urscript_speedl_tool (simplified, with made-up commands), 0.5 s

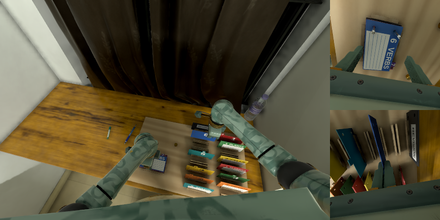R 225 667 341, 1 100 1, 23 -1 97, 1. L -63 726 247, 4 99 11, 24 -12 96, 92. Base. Camera 1541, 0 80 60, 100 0 0

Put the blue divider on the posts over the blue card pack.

right: speedl(in_tool([0.052, -0.032, -0.101, 0.16, 0.02, 0.11]), a=5)
right: rq_move(255)
left: speedl(in_tool([-0.062, 0.048, -0.059, -0.71, -0.08, 0.11]), a=5)
left: rq_move(32)
set_base([0.000, 0.000, 0.000])
